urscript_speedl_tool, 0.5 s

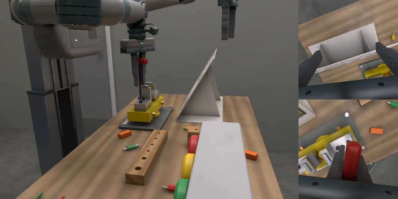R -45 204 961, 0 100 0, -78 0 -62, 17. L 328 48 1088, 0 100 0, -46 0 -89, 128. Base. Camera 387, -1 27 96, 100 4 0

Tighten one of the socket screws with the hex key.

speedl(in_tool([-0.001, 0.000, 0.007, 0.00, 0.00, -0.85]), a=5) # right
rq_move(255) # right
speedl(in_tool([0.000, 0.000, 0.000, 0.00, 0.00, 0.00]), a=5) # left
rq_move(0) # left
set_base([0.000, 0.000, 0.000])
